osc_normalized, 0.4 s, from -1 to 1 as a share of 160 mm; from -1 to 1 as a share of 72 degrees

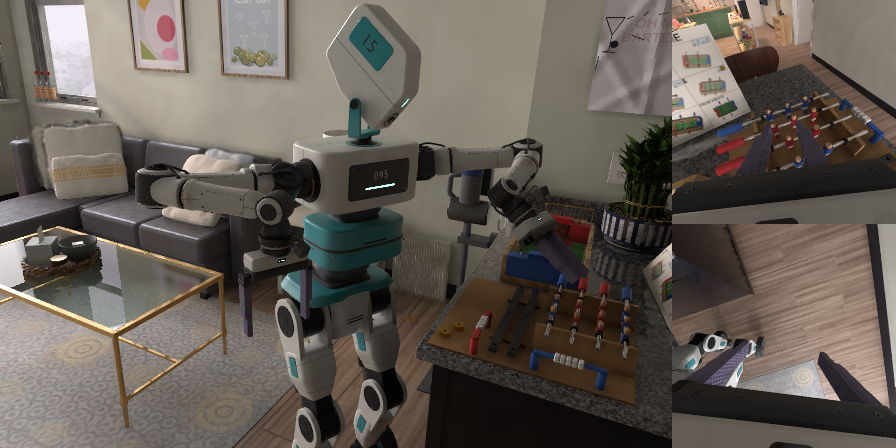R 287 -389 78, 0 0 -100, 0 -100 0, 128. L 585 251 149, 79 16 -59, 19 -98 -1, 43. Base. Camera 1158 -855 655, -77 54 -34, 57 82 2

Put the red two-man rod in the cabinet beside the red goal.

[0.000, 0.000, 0.000, 0.000, 0.000, 0.000, -1.00, 0.052, -0.053, 0.014, 0.001, 0.000, -0.150, 0.46, 0.000, 0.000, 0.000]
